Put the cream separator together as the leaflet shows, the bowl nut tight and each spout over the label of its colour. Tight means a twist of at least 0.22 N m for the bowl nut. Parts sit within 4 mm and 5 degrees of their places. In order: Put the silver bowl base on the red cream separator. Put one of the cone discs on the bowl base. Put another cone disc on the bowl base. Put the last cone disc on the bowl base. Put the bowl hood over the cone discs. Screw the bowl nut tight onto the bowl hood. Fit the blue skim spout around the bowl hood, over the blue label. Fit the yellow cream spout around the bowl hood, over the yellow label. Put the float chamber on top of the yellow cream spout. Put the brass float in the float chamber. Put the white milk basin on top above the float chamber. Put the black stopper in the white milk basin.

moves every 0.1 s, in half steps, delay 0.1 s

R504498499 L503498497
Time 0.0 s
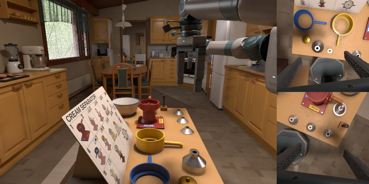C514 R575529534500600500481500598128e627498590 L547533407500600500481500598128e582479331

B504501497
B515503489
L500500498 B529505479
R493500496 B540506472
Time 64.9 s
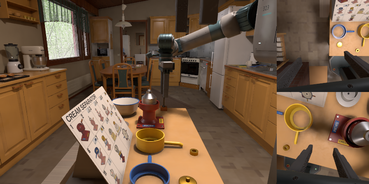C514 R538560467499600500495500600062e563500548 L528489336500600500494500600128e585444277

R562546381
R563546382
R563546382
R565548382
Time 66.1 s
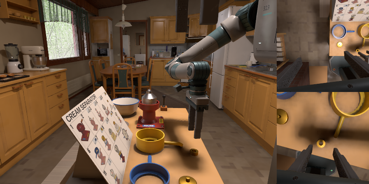C514 R561589422500600501495499600062e557526507 L528489335500600500494500600128e585444277

R507542495
R502522499
hold
hold
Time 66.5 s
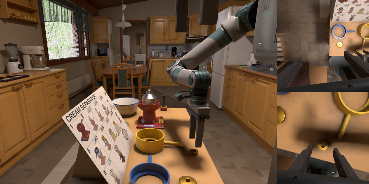C514 R562596420500600500495500600062e559530505 L528489335500600500494500600128e585444277

hold
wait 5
R501510504500490500500
R501524504500482500500
R500544504500480500500
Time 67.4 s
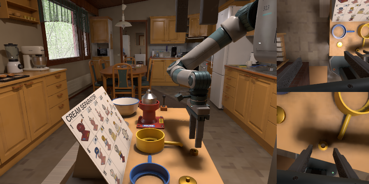C514 R562597421500600500492500600062e559530505 L528489335500600500494500600128e585444277

R500558504500482500500
R501558502
R503548501
R503530501
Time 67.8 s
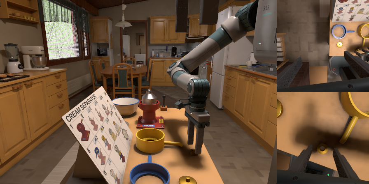C514 R562605421500600500484500599062e560531505 L528489335500600500494500600128e585444277

hold
hold
hold
R501500502500500500460
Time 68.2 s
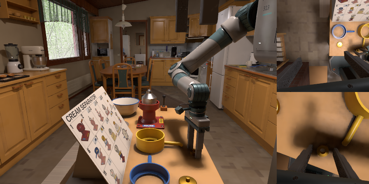C514 R562609421500600500483500599062e561532505 L528489335500600500494500600128e585444277

R501500502500500500460
R501498502500500500460
hold
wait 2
R503480501
